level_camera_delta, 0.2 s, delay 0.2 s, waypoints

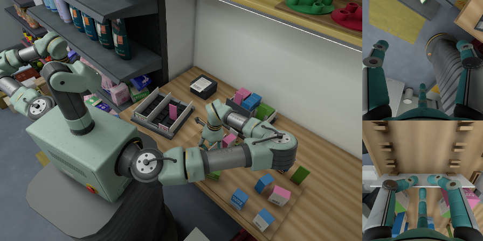R 138 859 590, 0 100 0, 96 0 27, 24, tips 0 -19 146, 18 10 147, -18 10 147. L -504 725 831, 0 100 0, 97 0 22, 142, tips 0 82 147, 71 -41 147, -71 -41 147. Base. Camera 929, 0 75 66, 100 -1 0

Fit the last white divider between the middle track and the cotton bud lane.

R501504500501501499499i499499500m500500500 L500500500501500500500t500500500 B500500500
